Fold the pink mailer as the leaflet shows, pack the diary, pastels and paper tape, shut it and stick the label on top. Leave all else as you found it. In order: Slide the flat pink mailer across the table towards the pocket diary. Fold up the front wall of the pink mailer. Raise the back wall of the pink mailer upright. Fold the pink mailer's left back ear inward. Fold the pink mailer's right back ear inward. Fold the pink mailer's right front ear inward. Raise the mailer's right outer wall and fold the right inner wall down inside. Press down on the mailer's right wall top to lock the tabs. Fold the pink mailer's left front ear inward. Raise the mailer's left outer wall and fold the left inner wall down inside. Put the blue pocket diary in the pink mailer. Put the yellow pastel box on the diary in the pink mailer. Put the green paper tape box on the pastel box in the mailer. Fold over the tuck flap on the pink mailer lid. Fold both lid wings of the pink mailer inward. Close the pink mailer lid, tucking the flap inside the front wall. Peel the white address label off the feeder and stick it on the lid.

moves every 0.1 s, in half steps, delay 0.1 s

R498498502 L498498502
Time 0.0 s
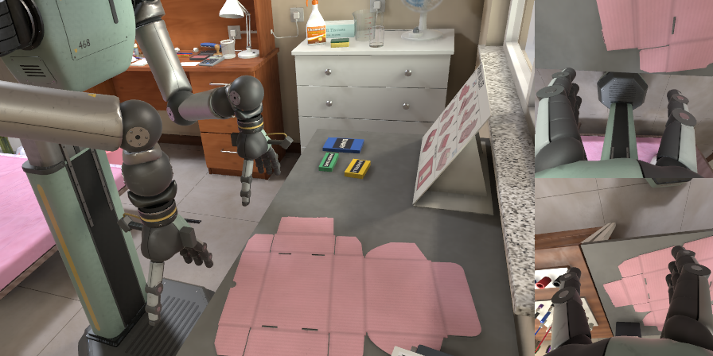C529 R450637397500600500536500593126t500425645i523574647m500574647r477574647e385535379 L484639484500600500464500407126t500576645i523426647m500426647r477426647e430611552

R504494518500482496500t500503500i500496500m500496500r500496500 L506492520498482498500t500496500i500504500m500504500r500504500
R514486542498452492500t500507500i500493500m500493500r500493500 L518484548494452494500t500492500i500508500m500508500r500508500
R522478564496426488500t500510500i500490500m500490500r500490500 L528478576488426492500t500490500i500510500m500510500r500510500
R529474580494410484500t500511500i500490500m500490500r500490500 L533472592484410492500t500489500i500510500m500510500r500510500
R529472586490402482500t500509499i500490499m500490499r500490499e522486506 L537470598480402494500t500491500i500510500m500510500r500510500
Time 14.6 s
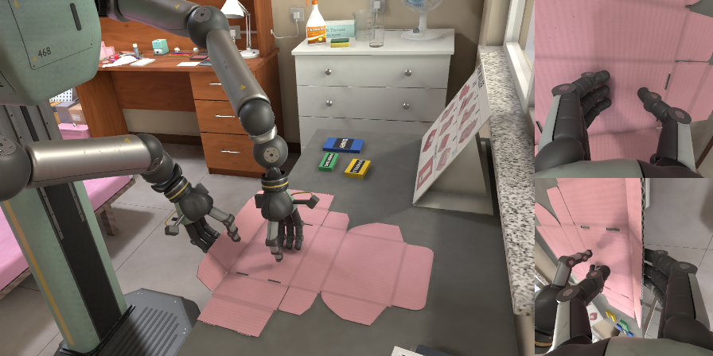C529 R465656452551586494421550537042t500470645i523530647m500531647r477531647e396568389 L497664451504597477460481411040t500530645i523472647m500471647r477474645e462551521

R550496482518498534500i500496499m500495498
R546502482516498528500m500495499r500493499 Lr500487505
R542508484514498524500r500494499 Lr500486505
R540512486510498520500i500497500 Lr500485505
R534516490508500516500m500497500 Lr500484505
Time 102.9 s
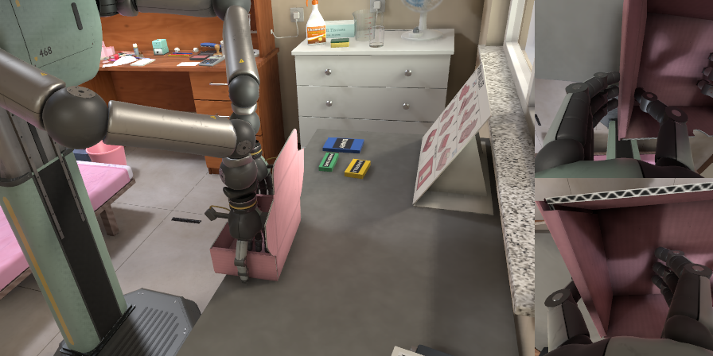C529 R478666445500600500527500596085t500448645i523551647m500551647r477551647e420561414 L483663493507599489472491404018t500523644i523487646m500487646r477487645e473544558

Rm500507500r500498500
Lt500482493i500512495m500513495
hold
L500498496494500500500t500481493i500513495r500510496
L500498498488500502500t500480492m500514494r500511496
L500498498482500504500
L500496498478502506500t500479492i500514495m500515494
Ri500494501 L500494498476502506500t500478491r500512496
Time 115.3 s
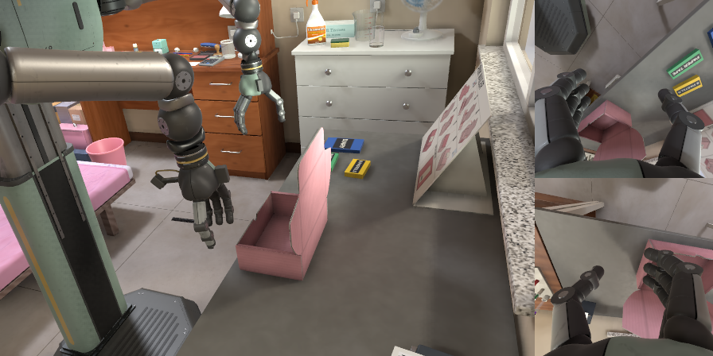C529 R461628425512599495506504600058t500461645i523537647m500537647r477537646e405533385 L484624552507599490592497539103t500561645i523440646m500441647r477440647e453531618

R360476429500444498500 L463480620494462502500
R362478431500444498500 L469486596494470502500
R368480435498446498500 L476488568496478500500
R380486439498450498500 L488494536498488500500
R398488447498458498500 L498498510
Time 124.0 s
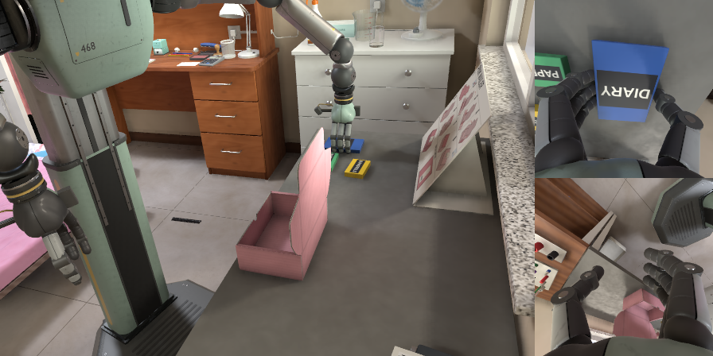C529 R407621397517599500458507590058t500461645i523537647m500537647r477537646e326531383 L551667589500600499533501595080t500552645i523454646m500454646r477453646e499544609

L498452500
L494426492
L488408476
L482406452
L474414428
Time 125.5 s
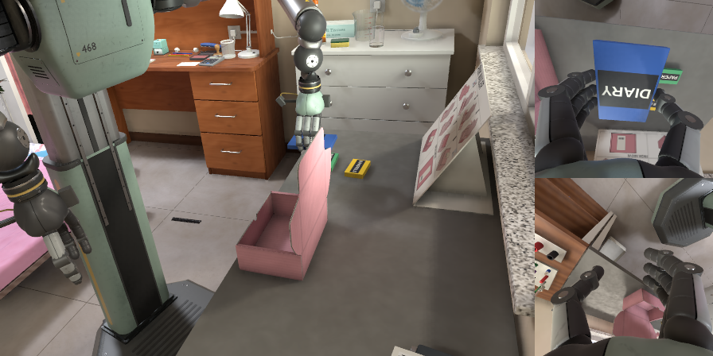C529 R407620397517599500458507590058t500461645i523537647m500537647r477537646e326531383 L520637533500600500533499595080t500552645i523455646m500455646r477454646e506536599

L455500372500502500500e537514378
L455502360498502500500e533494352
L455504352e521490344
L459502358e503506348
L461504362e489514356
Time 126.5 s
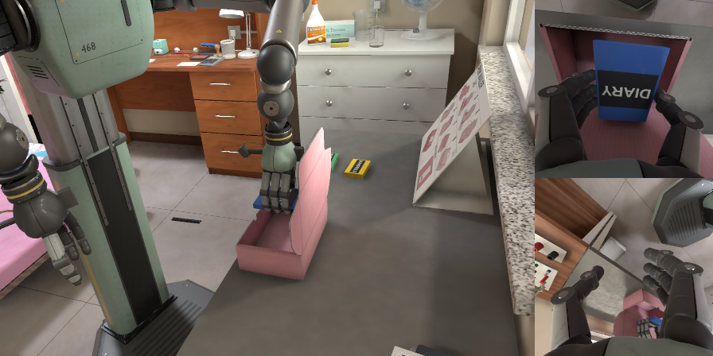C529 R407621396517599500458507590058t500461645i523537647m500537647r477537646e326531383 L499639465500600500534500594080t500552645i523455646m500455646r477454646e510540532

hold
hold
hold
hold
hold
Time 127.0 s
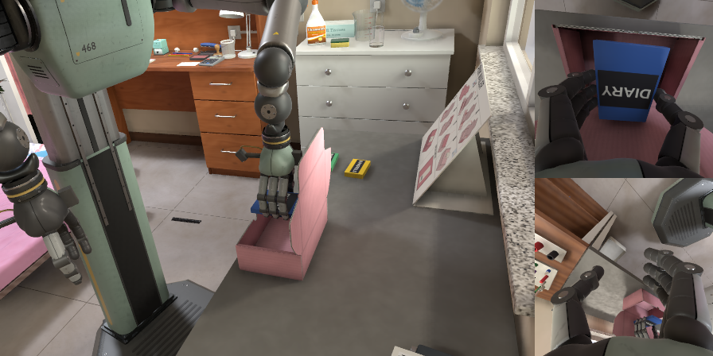C529 R407620397517599500458507590058t500461645i523537647m500537647r477537646e326531383 L498639462500600500534500594080t500552645i523455646m500455646r477454646e509540529

L502498504
hold
hold
hold
L502536502500498500500
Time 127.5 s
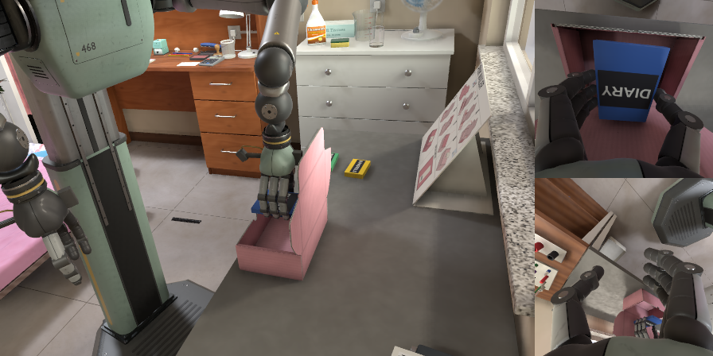C529 R407620397517599500458507590058t500461645i523537647m500537647r477537646e326531383 L498639462500600500534500594080t500552645i523455646m500455646r477454646e509540529

L504574502500496500500
L502594504
L504588502500498500500
L502572504500498500500
L500546504e488522488
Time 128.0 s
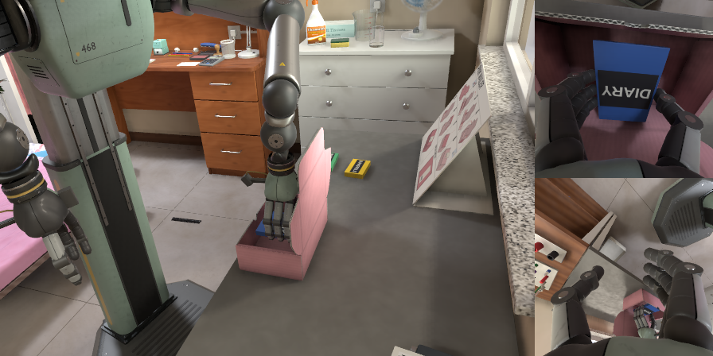C529 R407621396517599500458507590058t500461645i523537647m500537647r477537646e326531383 L499660462499600501532500595080t500552645i523455646m500455646r477454646e505553526

L500530504
L498518502
L498510504
L500502502
hold
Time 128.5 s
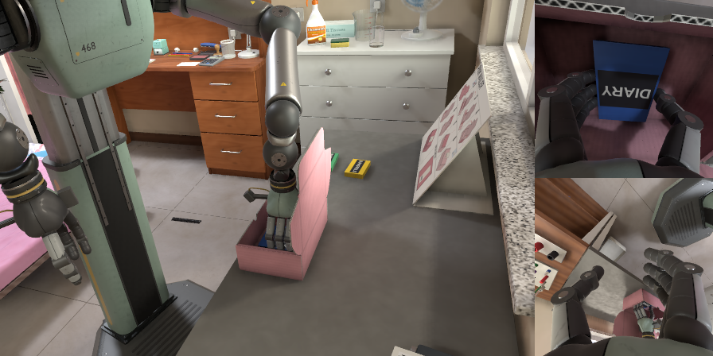C529 R407620396517599500458507590058t500461645i523537647m500537647r477537646e326531383 L499666462500600500532500595080t500552645i523455646m500455646r477454646e504555525

hold
Lt500490500i500506500m500505500r500505500
Lt500497500i500502500m500502500r500502500
Lt500501500i500499500m500499500r500499500
hold
Li500499500m500499500r500499500
Lt500501500i500498500m500498500r500498500
Lt500502500i500496500m500496500r500496500
Lt500505500i500491500m500491500r500491500
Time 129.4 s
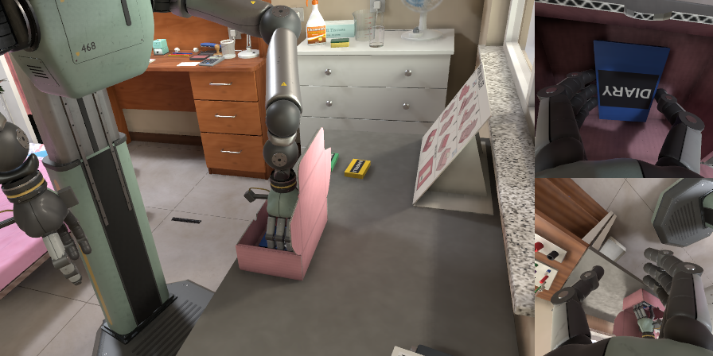C529 R407620397517599500458507590058t500461645i523537647m500537647r477537646e326531383 L499666462500600500532500595083t500555644i523454646m500454646r477453646e504556525

Lt500503500i500493500m500491500r500491500
Lt500501500i500496500m500495500r500492500
Lt500498500m500499500r500498500
Lm500501500r500501500
Lr500502500
Lr500502500
hold
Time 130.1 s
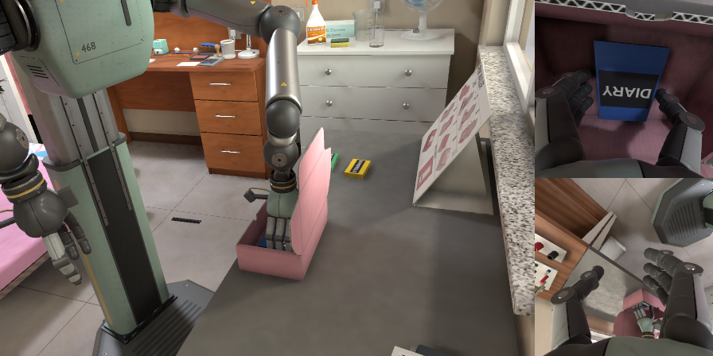C529 R407620396517599500458507590058t500461645i523537647m500537647r477537646e326531383 L499666462500600500532500595092t500556644i523446646m500446646r477445646e504556525

L498496502
L498488502
L500456502
L500422502
L498402502
L496404506
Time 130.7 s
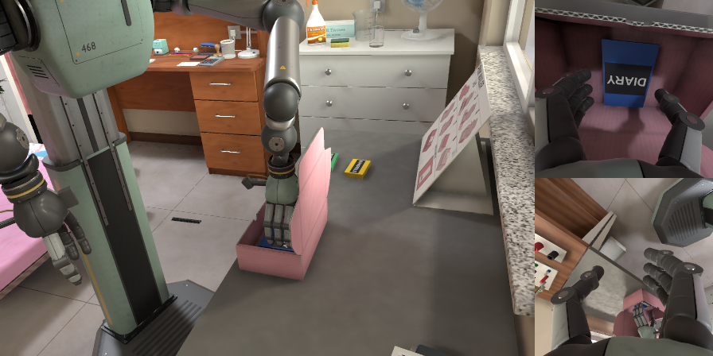C529 R407620396517599500458507590058t500461645i523537647m500537647r477537646e326531383 L499655462500600500532500595092t500556645i523446646m500446646r477446646e506551527

L494422510e514452512
L494448520500504500500
L502468546500518500500
L514482576500532500500
L529490610502544500500
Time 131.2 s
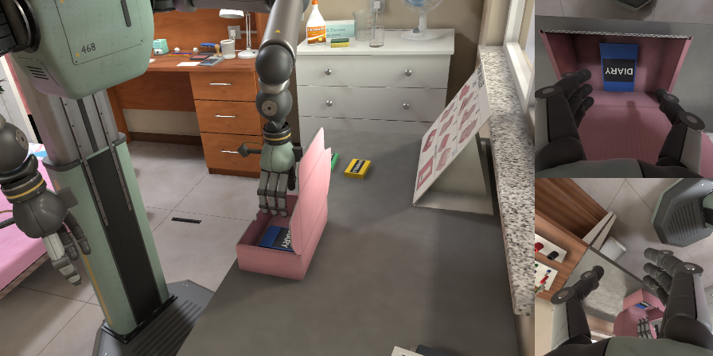C529 R407621396517599500458507590058t500461645i523537647m500537647r477537646e326531383 L499639469500600500540500592092t500556645i523446646m500446646r477446646e511540534

L537490634502554502500
L543492648500562502500e513472638
L545494654500568500500e499474646
L545494648500568500500e485480642
L547496644502568500500e475480630
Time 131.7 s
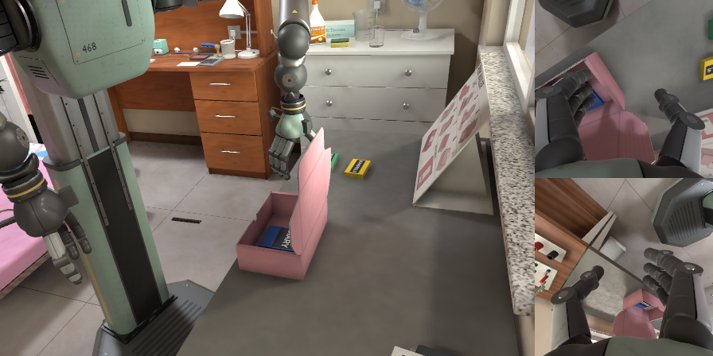C529 R407620397517599500458507590058t500461645i523537647m500537647r477537646e326531383 L510637506500600500583500556092t500556645i523446646m500446646r477446646e515534569

L549500626502564500500e471486606
L557504608500560502500e473494584
L585510593500562500500e476496560
L611518583500566500500e488498528
L626524573502564500500e504500494
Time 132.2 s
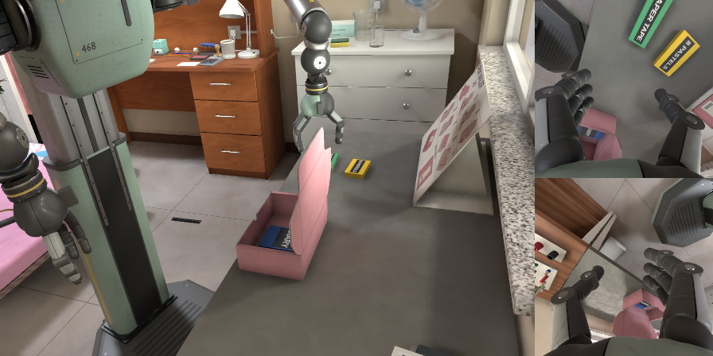C529 R407620397517599500458507590058t500461645i523537647m500537647r477537646e326531383 L529638537500600500600500500092t500556645i523446646m500446646r477446646e507530597

L630524561502560500500
L612520547500550498500
L580514533500536498500
L544506520500520498500
hold
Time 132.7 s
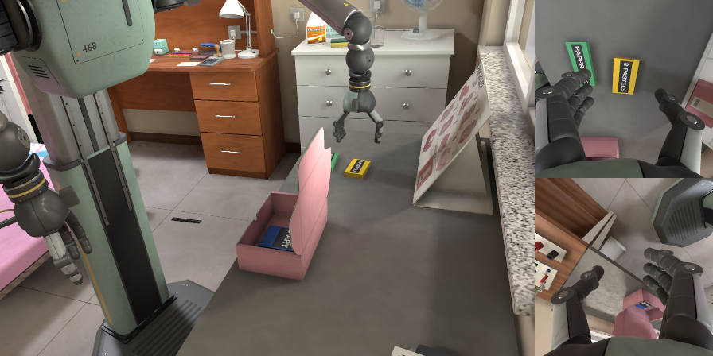C529 R408620397517599500458507590058t500461645i523537647m500537647r477537646e326531383 L558644551499600500590501456092t500556645i523446646m500446646r477446646e510532591

hold
hold
hold
hold
L498500498
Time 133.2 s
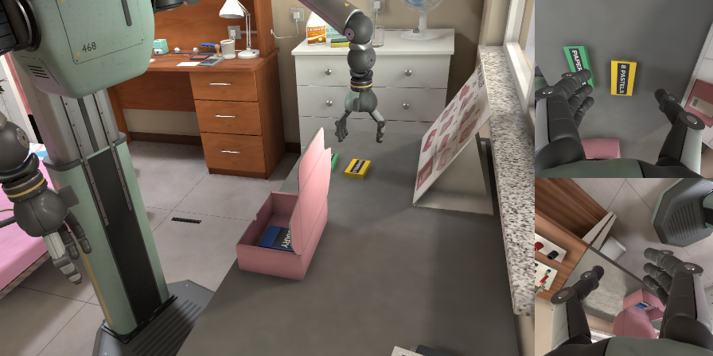C529 R407620397517599500458507590058t500461645i523537647m500537647r477537646e326531383 L558644551500600500590500456092t500556645i523446646m500446646r477446646e510532591

L496500498
hold
L498498500
hold
hold
L492520492t500497500i500504500m500504500r500504500
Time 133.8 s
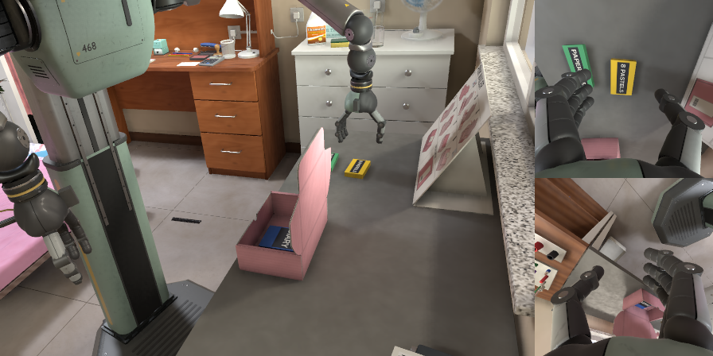C529 R407620397517599500458507590058t500461645i523537647m500537647r477537646e326531383 L558644550500600500590500456092t500556645i523446646m500446646r477446646e510532591

L486542484t500493500i500507500m500507500r500508500
L484556480t500490500i500510500m500510500r500510500
L486560482t500489500i500511500m500511500r500511500
L490558490i500512500m500512500r500512500
L494554496t500494500i500512500m500512500r500512500
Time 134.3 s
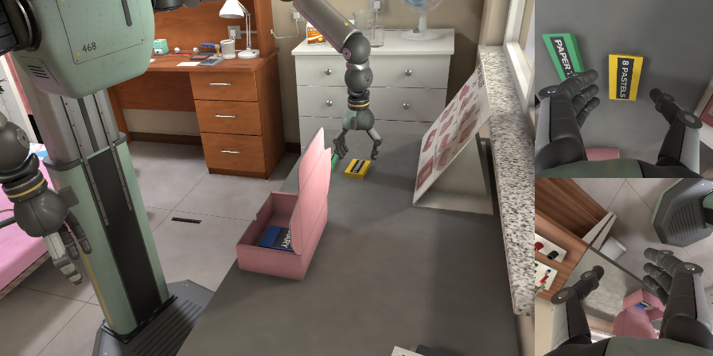C529 R407620397517599500458507590058t500461645i523537647m500537647r477537646e326531383 L555658546500600500590500456072t500547645i523457646m500457646r477457646e511538586

L496548500t500494500i500512500m500512500r500512500
L498538500t500493500i500512500m500512500r500512500
L500522502t500491500i500505500m500505500r500505500
L498506500t500498500i500497500m500505500r500505500
Lt500498500i500501500m500501500r500501500
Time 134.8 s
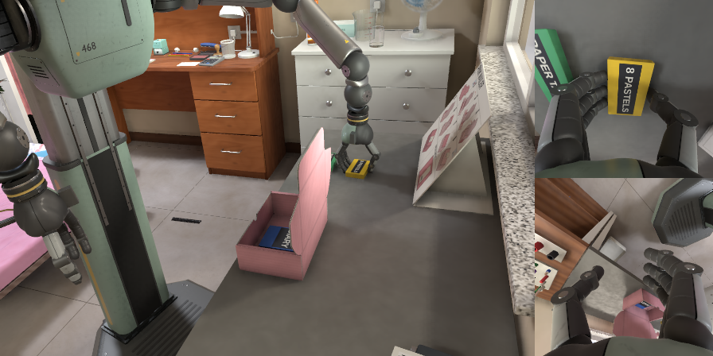C529 R407620397517599500458507590058t500461645i523537647m500537647r477537646e326531383 L555667545500600500590500456053t500540645i523470647m500470647r477470646e512544581

Lt500494499i500504499m500503499r500503499
Lt500489499i500507499m500505499r500505499
Lt500488499i500507499
Lm500506499r500506499
Li500507499
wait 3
L498500502
L498484502
L500464500e502476508
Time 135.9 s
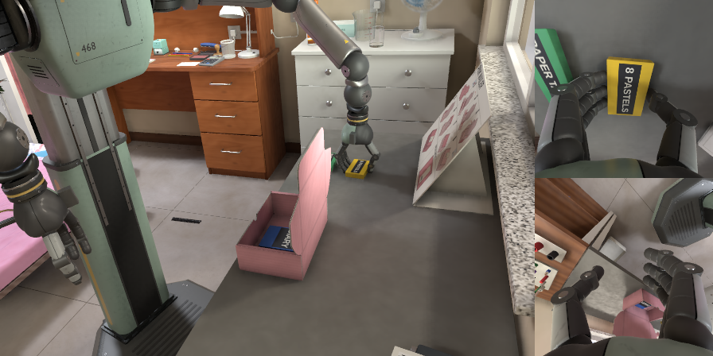C529 R407620397517599500458507590058t500461645i523537647m500537647r477537646e326531383 L555667545500600500590500456051t500540645i523470646m500470646r477470646e512544581

L500442500e502464514
L494428496e498456520
L486408468
L476400440500498500500
L460420434500496500500
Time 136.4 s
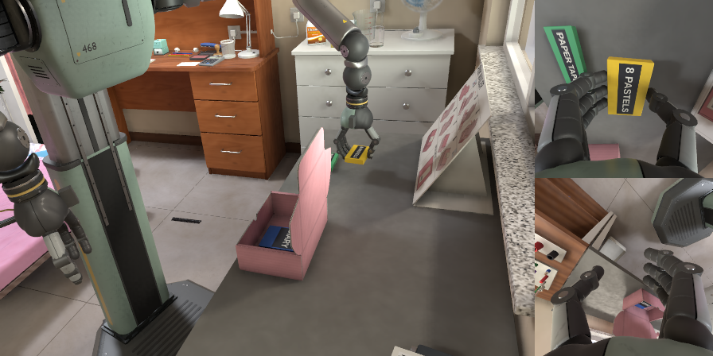C529 R407620397517599500458507590058t500461645i523537647m500537647r477537646e326531383 L554651542500600500590500456051t500540645i523471646m500470646r477470646e511534586

L440450442
L402470465502496500500
L368480483
L362488483498496502500
Re504500500 L380492469498496502500e504498492
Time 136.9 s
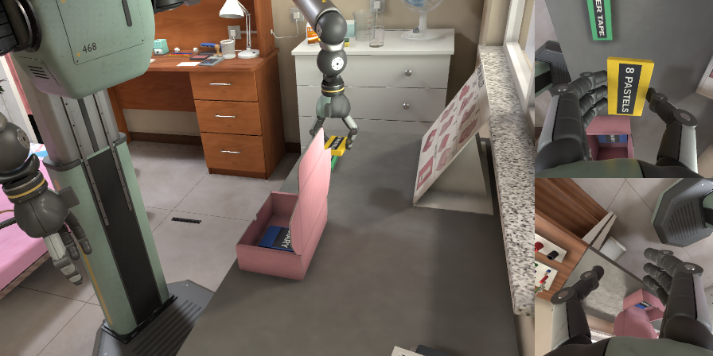C529 R408621396517599500458507590058t500461645i523537647m500537647r477537646e326531383 L532638530501600501591500459051t500540645i523471646m500470646r477470646e510529590

L418498439
L449500406500498500500
L461504382500496502500
L459504366500496502500e521506362
L455504360500496500500
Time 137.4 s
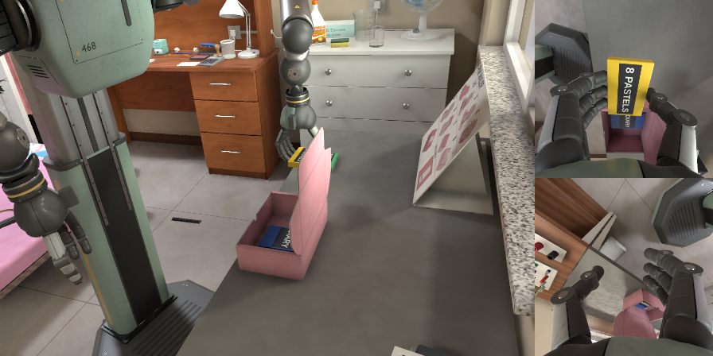C529 R407620397517599500458507590058t500461645i523537647m500537647r477537646e326531383 L511637510500600500593500462051t500540645i523471646m500470646r477470646e514530575

L453504358500496500500
L455504366498496500500
L463504382
L469504404498498500500
L478502432
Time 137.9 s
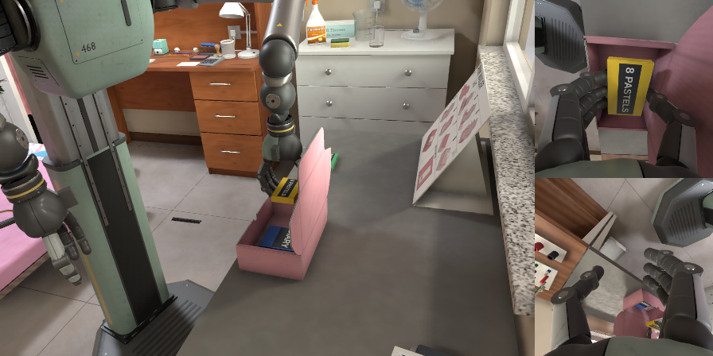C529 R407621396517599500458507590058t500461645i523537647m500537647r477537646e326531383 L499639473500600501594500465051t500540645i523471646m500470646r477470646e513534537

L488500466
hold
hold
hold
hold
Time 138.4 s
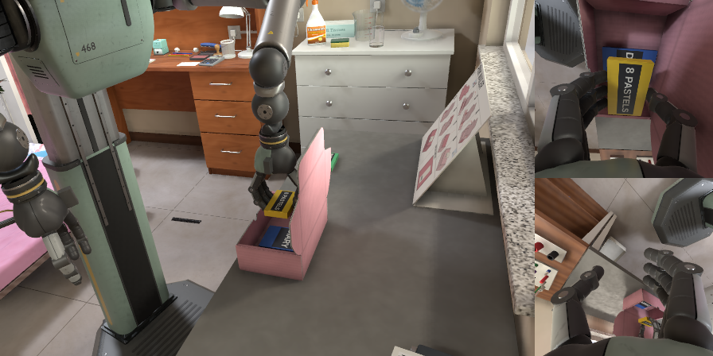C529 R407620397517599500458507590058t500461645i523537647m500537647r477537646e326531383 L496639463500600500594500466051t500540645i523471646m500470646r477470646e509536528

hold
L502498504
hold
hold
hold
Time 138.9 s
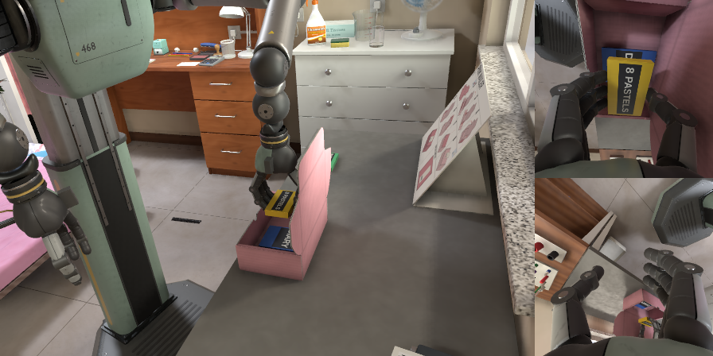C529 R407621396517599500458507590058t500461645i523537647m500537647r477537646e326531383 L497639463500600500594500466051t500540645i523471646m500470646r477470646e510536529

L498528504e496512490
L496562504500498500500e490534482
L496578504e488546484
L498578502
L496564504
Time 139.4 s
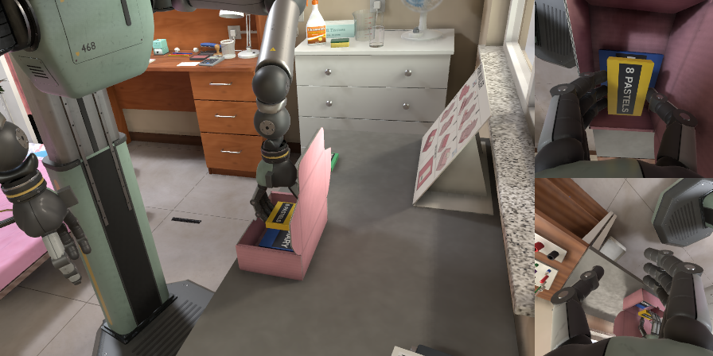C529 R407620396517599500458507590058t500461645i523537647m500537647r477537646e326531383 L496650464500600500594500467051t500540645i523471646m500470646r477470646e508541526

L498544504
L500528504
L498520502
L498508502
hold
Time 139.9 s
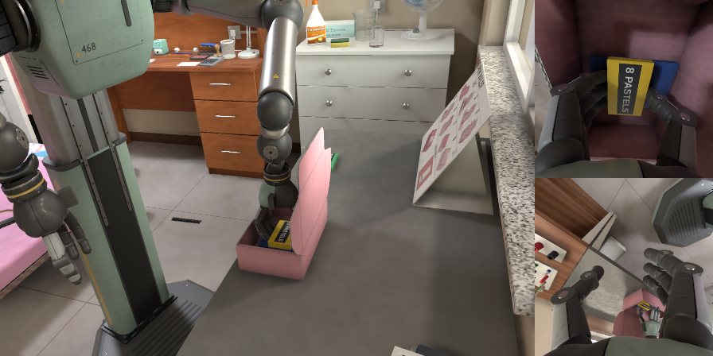C529 R407620397517599500458507590058t500461645i523537647m500537647r477537646e326532383 L496663464500600500594500467051t500540645i523471646m500470646r477470646e506549525

hold
L500500504t500494500i500503500m500503500r500503500
Lt500501500i500501500m500501500r500501500
Li500499500m500499500r500499500
hold
Lt500501500i500498500m500498500r500498500
Li500498500m500498500r500498500
Lt500505500i500494500m500494500r500494500
Lt500508500i500485500m500485500r500485500
Lt500510500i500480500m500480500r500480500
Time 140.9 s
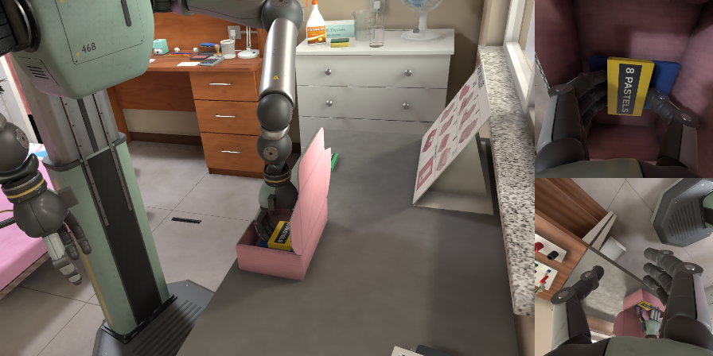C529 R407621396517599500458507590058t500461645i523537647m500537647r477537646e326532383 L496663464500600500594500467059t500544645i523467646m500467646r477467646e506549525

Lt500507499i500480499m500481499r500481499
Lt500503500i500485499m500486499r500486499
Lt500499500m500494499
Lm500501500r500500501
Li500499500m500504501r500503501
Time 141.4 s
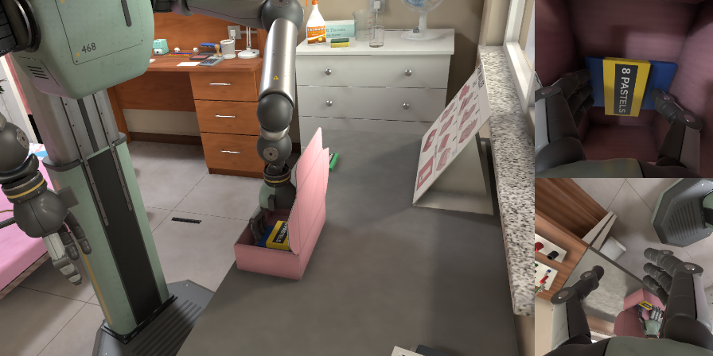C529 R407621396517599500458507590058t500461645i523537647m500537647r477537646e326532383 L496663464500600500594500467085t500550645i523445646m500446646r477446646e506549525

L498496502t500499500i500501500m500506501r500506501
L498492502t500499500i500503500m500505501r500506500
L500474502i500503500r500503500
L500446502t500501500i500501501m500501500
L498424502t500498500i500504501m500502500r500502500
